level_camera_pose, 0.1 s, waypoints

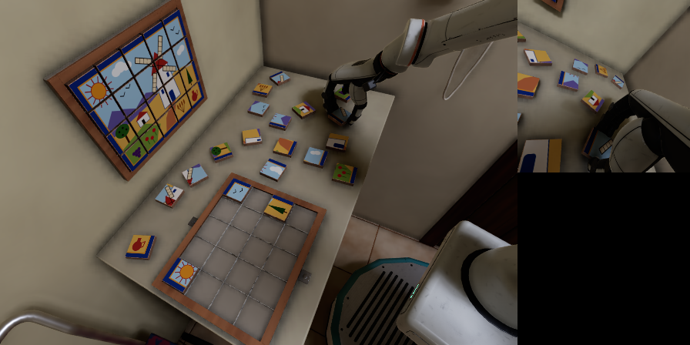R 208 567 643, 0 100 0, -59 0 80, 49, tips 21 30 176, 34 101 178, 9 101 178, -14 57 85, -30 57 77. Base. Camera 1437, -6 79 60, 100 8 0
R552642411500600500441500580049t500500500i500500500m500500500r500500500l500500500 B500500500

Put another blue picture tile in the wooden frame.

R552638411500600500441500580035t501519496i499491498m500490497r499501496l500501497 B501501500
